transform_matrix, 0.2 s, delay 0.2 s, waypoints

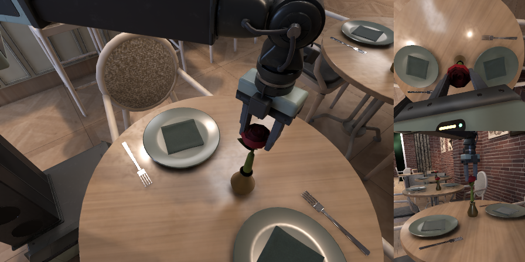R 540 -628 970, 0 0 -100, 24 -97 0, 53. Camera 265 -803 1359, 35 53 -77, 82 -57 -2
matrix: 0.970 0.241 -0.002 0.540 0.241 -0.970 0.000 -0.628 -0.002 -0.001 -1.000 0.970; gripper: 0.053

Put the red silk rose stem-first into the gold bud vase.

matrix: 0.970 0.241 -0.002 0.540 0.241 -0.970 0.000 -0.628 -0.002 0.000 -1.000 0.922; gripper: 0.043
